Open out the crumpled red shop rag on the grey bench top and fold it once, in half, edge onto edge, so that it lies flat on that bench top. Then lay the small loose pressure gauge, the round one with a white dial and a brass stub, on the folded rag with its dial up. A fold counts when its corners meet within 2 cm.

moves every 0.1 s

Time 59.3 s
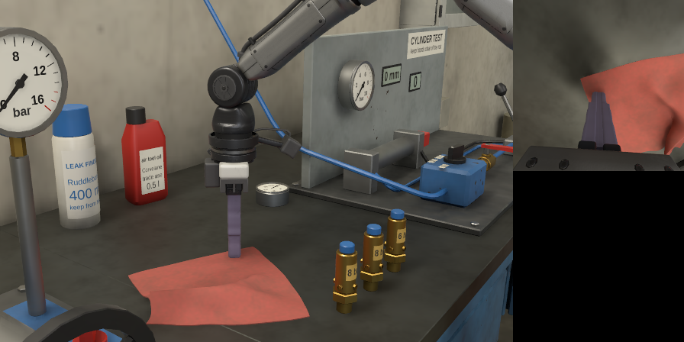C516 R488592443500600499505499400000e545488423

R494501547
R494499545
R494484525501499500500
R492469501501497500510
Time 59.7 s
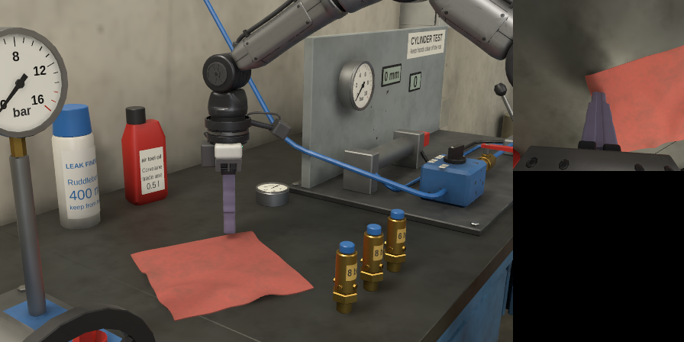C516 R485589459500600499506499400000e543492431

R485471478501494500508
R479483461500491500512
R476489454500489500500
R476491454500489500507
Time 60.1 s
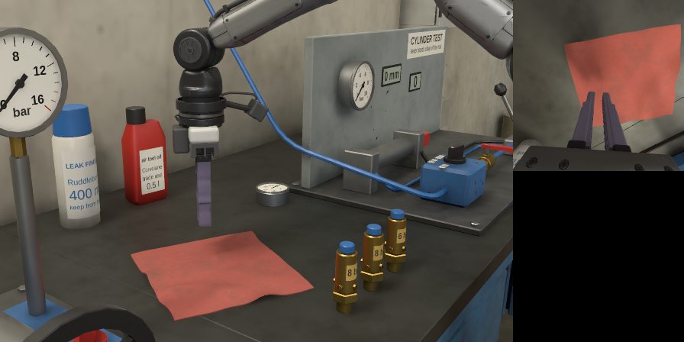C516 R476579442500600500521500402018e541490423

R477491454500490500500
R477490455500490500505
R477491456499489500500
R479492459499490500500
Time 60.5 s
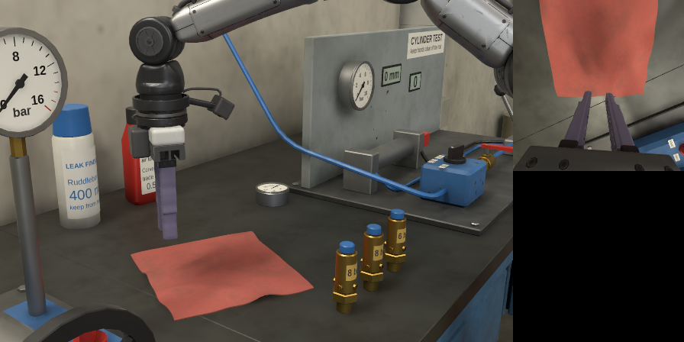C516 R466575422500600500536500407023e536493413

R483494468500493500500
R489496479500495500500
R494497490
R498499497
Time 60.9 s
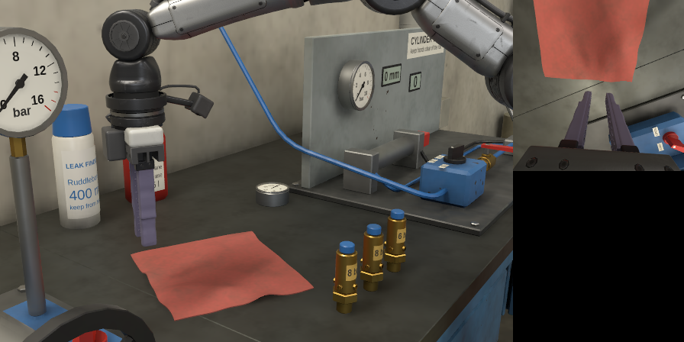C516 R461573414500600501542500409023e532495408

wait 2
R500500500
hold
R504502503500500500508
R510504508
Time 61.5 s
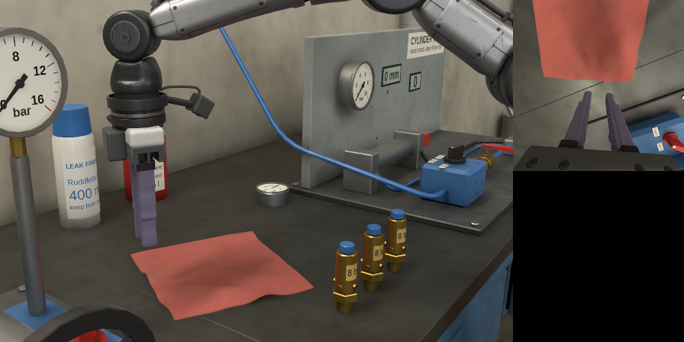C516 R462574415500600500542500409029e533495409

R518507515500499500516
R527512522
R532514526500500500513
R532514527
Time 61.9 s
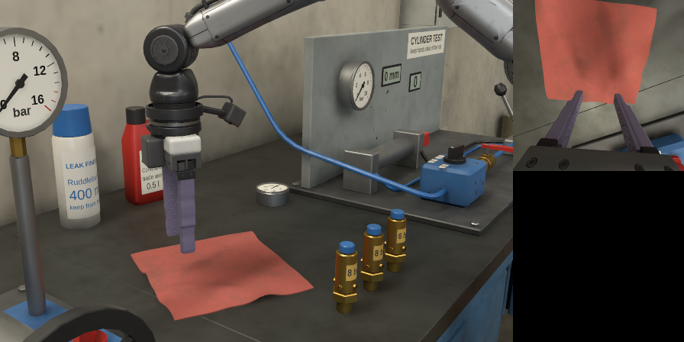C516 R473578424500600500542500409057e540489413

R528512523500499500506
R521508516
R512505510
hold
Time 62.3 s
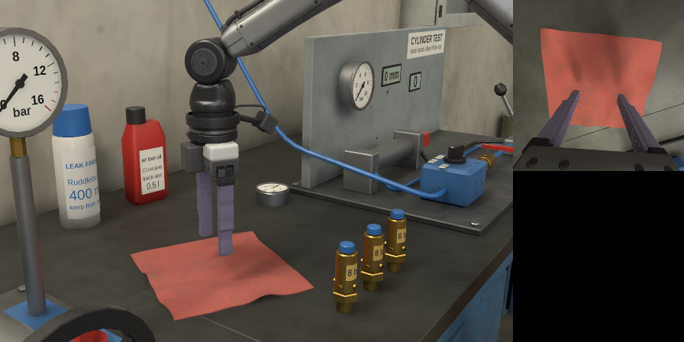C516 R482582431500600500543500410063e545486416

R501500501
hold
hold
R500510500
R500520500
